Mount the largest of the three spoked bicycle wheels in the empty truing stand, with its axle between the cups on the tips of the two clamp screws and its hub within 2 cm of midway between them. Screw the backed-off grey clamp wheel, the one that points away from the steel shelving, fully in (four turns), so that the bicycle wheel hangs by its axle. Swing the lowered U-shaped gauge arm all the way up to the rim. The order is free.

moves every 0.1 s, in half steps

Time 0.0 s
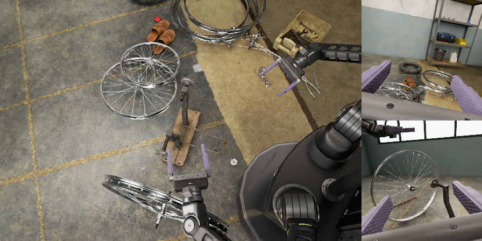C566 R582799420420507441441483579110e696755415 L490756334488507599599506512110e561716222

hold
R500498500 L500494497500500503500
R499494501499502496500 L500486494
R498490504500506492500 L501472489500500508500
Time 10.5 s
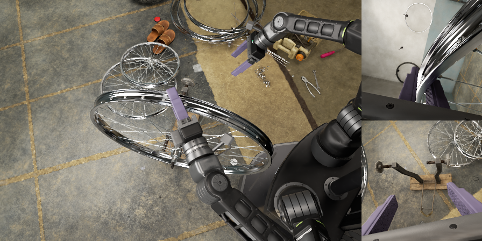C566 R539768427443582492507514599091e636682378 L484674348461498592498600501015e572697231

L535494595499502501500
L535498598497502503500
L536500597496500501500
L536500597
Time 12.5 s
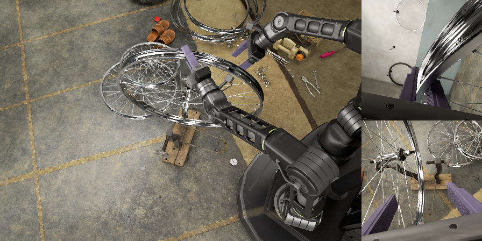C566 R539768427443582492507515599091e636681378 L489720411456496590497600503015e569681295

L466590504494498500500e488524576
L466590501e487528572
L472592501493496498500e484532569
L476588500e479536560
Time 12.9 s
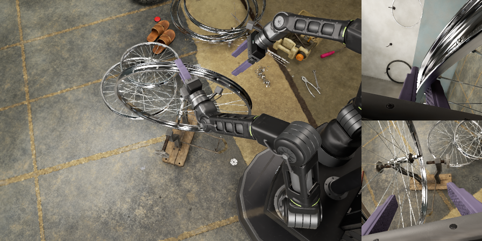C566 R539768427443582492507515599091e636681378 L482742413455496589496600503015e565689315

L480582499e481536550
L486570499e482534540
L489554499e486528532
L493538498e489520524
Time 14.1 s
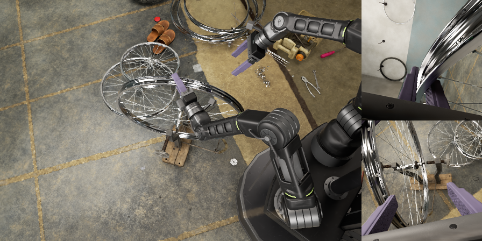C566 R539768427443582492507515599091e636682378 L477765413454499589498600500015e558701328

L500490497499500499500
L500490497
hold
hold
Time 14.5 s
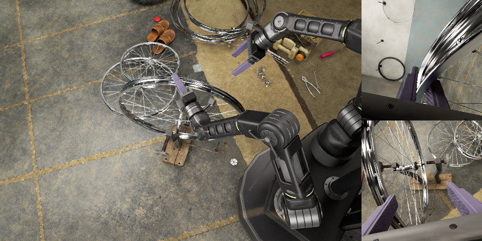C566 R539768427443582492507515599091e636682378 L477764413454499589499600500015e558701328

hold
hold
R501502499 L501496499
R501510499e496512501 L501504499e501510499
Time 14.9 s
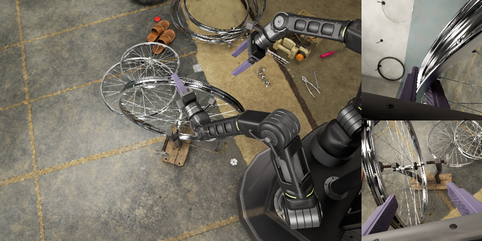C566 R539768427443582492507515599091e636682378 L477765413454500589499600500015e558700328

R501512499e497516500 L501508499e501514499
L500500497496500498500
hold
hold
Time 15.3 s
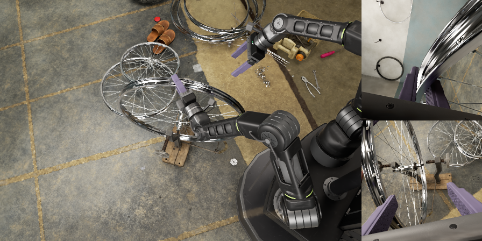C566 R539770427443582492507515599091e636684378 L477766413454501589500600499015e559701327

hold
hold
R499498487503500500500 L501494499
R496498474504502499500
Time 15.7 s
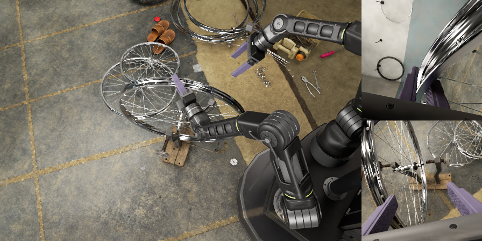C566 R539770426443582493507514599091e637683378 L477767413454500589499600499015e558702327

R491496457507506499500
R486496443511508498500
R481496425516508497500
R478498417516510497497
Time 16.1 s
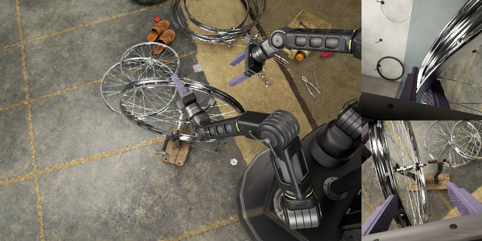C566 R536770414444583502512506599091e642682373 L477766413454500589499600499015e558702327

R477500418517510498500
R477504427514510498500e472494407
R476512446510508499500e461500422
R473526468507504499500e454506450
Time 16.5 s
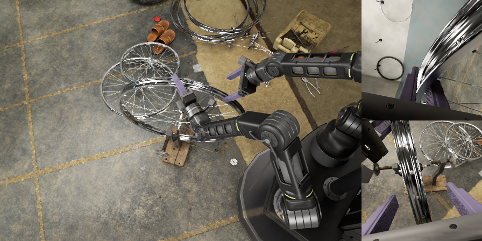C566 R530771399446583515520495598088e637681355 L477766412454501589499600499015e559702327

R471538489503502500485e450508483 L501494499500500500500
R472542501500500500479
R474540507
R478536506500500500494 L503492500
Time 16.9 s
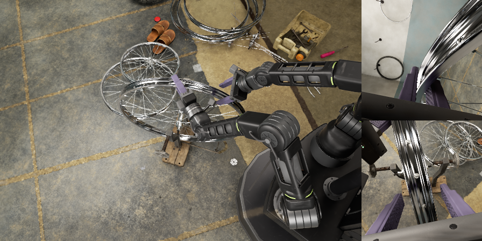C566 R524781399447583517521493598067e626683354 L477767412454501589500600499015e559702327

R484524503
R491512502 L501492499501500501500
R497504500500498503500
hold
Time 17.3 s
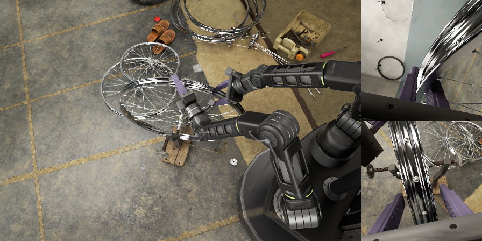C566 R521785399447583517520493598065e622684356 L477766412454499589499600500015e558702327

hold
R501498499500500500460
R501498499500500500460
R501498499500500500460
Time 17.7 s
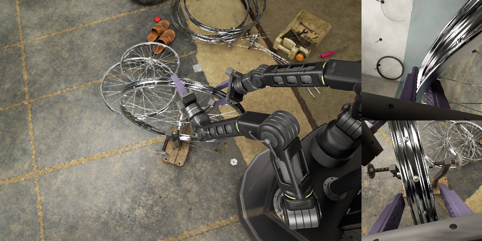C566 R521785399446583516520494598065e622684356 L477766412454500589499600499015e559702327

hold
hold
R501496499500500500460
R501496499500500500460
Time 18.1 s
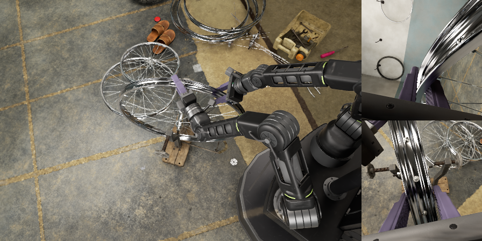C566 R521785399446583516520494598040e622684356 L477767412454501589499600499015e558702327

R501498499500500500460
hold
R501498499500500500500
hold
hold
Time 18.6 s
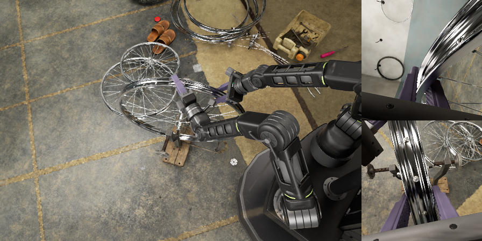C566 R521785399446583517520493598040e622684356 L477766412454500589499600499015e558702327

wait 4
L504492502
R500496497
hold
hold
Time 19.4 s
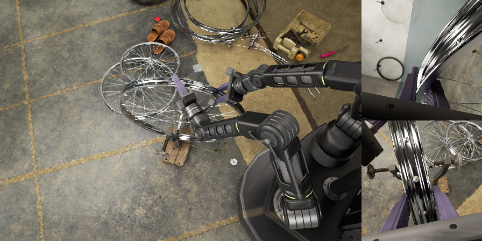C566 R521785399447583517521494598040e622684356 L477766413454500589499600499015e558702327

hold
R499498499 L501494501
R496500501 L498496504
R493502504 L494498505
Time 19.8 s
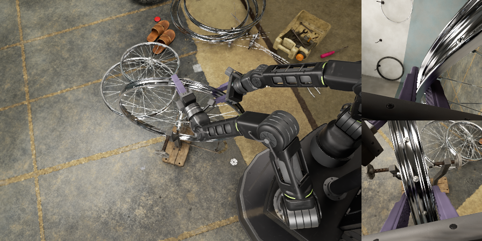C566 R520785400447583517521494598040e622684356 L477767413454500589499600499015e558702327

R490504504 L493500507
R490504504500498500500 L491500505501498501500
R491504505 L491500505
R493502504 L494498505
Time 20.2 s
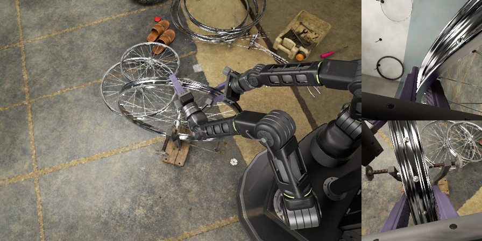C566 R518786401446583517520494598040e619685358 L474768414454500589499600499015e557704329

R494500503500498500500 L497496503500498500500
R500498503 L501494504
R503498506 L504492507
R501498504503500500500 L504492507503498500500
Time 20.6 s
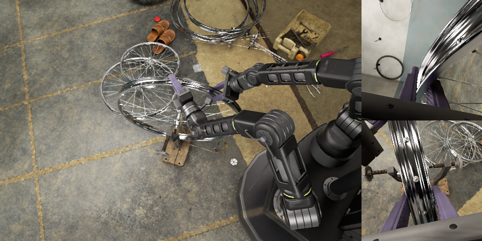C566 R518787402446583516520494598040e618685359 L474769415453500589499600499015e556705329

R500498503 L503494506
R501498501503500500500 L504494504503498500500
R504496502 L506494503
R504494502503498500500 L507490502503498500500
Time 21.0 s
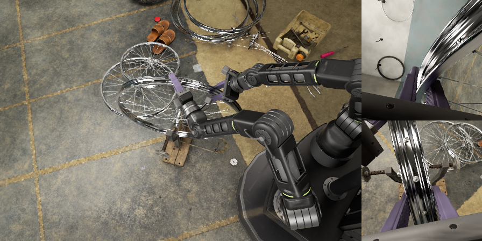C566 R518787403446583518520492598040e618685358 L474769416454499589499600501015e556706330

R503492500 L506488503
R501492501503500500500 L505488506503500500500
R501492501 L503488506
R501494501 L504490504
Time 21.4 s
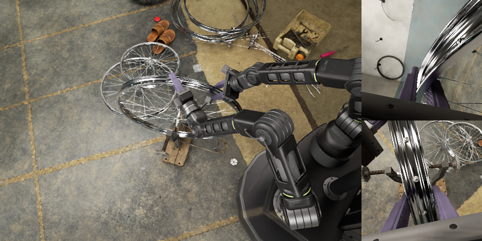C566 R518787404447583517520493598040e618685359 L474769417453499589500600500015e556706330

R503496503 L505490506
hold
hold
hold
R501496499506500500500
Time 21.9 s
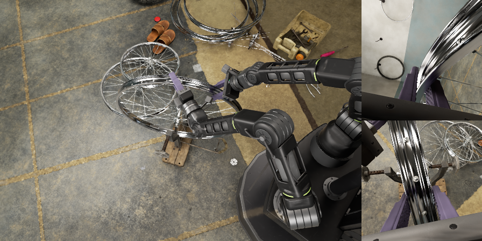C566 R518787404447583517520493598040e618685359 L474769417453499588500600500015e556706330

R499496496506502500500 L503492503503502500500
R496494493506504500500 L501492504503506500500
R495494491504506502500 L501492504503506500500e493512507
R495494491504506502500 L501492504503508500500
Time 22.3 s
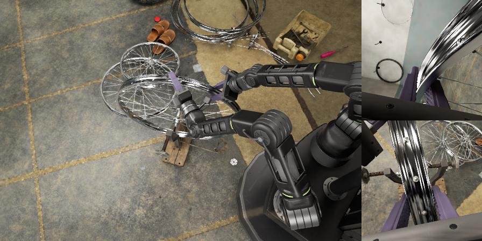C566 R517787403448583520524492597040e616686355 L474769417457499590500600500015e555707330

R495496491504506502500 L501492504503506500500
R493496490503506500500 L500492503503506500500
R493496490503506500500 L501492504501508501500
R493496490501506501500 L501492504501506501500
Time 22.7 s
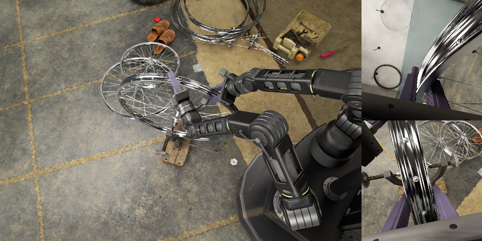C566 R516787401449583523530493595040e614687350 L473769418463500593500600500015e552708330

R496496490501504501500 L501492501501504501500
R496496493501502501500e490506480 L501492501501504501500
R497496494 L501496501501502501531
hold
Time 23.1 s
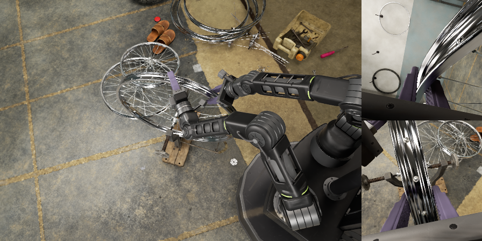C566 R515787400449583524533493594040e612688345 L473769418466500594499600500015e551708330

hold
hold
R501496499500500500500
hold
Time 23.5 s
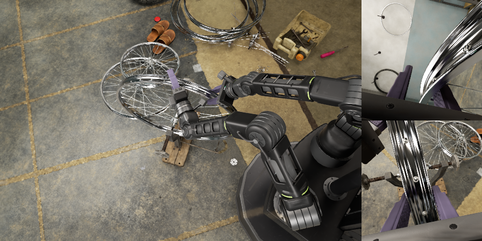C566 R514787399449583525532491594040e612688345 L473767418466499594499600501041e551708330

L503508500499500499500
R503496500
L503506497
L506504489
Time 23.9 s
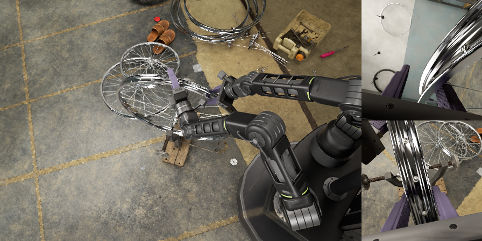C566 R514787399449583525532492594040e612689345 L473768418466499594499600501046e551709330

L508502479
L516500464
L520500447e506480483
L522504432e496474469
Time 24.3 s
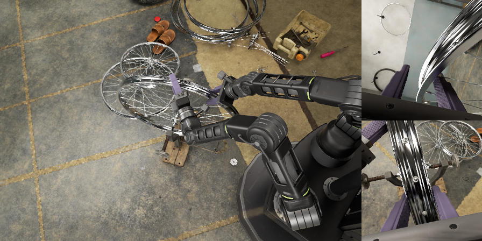C566 R514787399449583525531491595040e612689345 L476768411466499594499600500046e552705327

L522510420499500501500e476470444
L514520420494500503500e462476434
L502532425493502504500e455490441
L489548429490504507500e444508451
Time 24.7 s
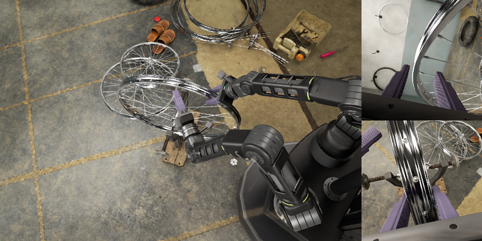C566 R514787399450583524532492594040e612689345 L479773394466502594498600497046e545700314

L478562434485504508500e439520453
L470566438484504509500e437528455
L467570440484506509500e438534456
L467574440484506509500e443538455
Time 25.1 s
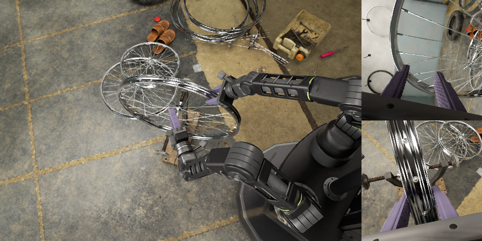C566 R514787399449583525532491594040e612689345 L472788380469510594491599486046e531706304

L466574439484504509500e446540452
L467572440484504509500e451540452
L467572440484504509492e458542463
L469576445485504508500e460548468
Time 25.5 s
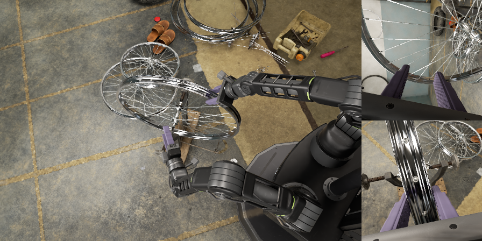C566 R514787399449583525532491594040e612689345 L465805367471519594483595475046e520715295

L470578449487502506480e462554473
L471578450490502507500e465558483
L474580456491502505466e467562476
L475582458493500504500e470566476
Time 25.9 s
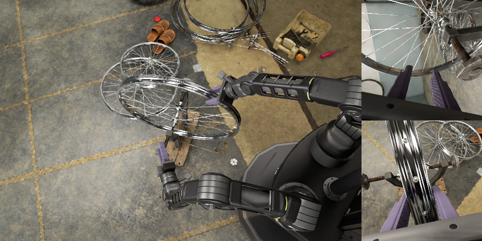C566 R514787399449583525532491594040e612689345 L458823356472525593478592468031e512729289

L476578462493500504475e474570483
L480568469e480562478
L484552474497500503487e487548477
L490536480497500503500e492534485
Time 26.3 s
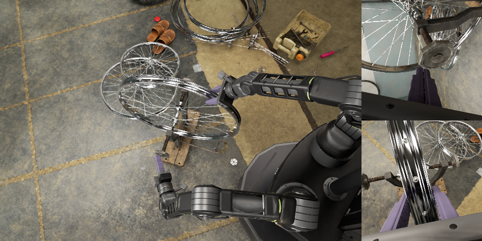C566 R514787399449583525532491594040e612688345 L453839348472528592476591465000e507742284

L493522490
L496508496499500501500
hold
hold
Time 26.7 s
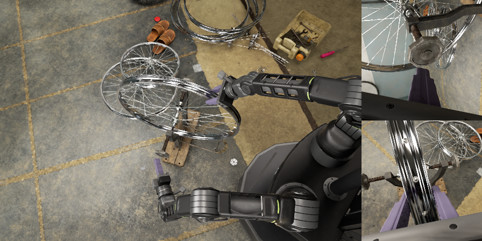C566 R514787399449583525532491594040e612688345 L452842347472528592475590464000e507745283

hold
hold
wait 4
L503498506
R503494500497504503500 L504498513
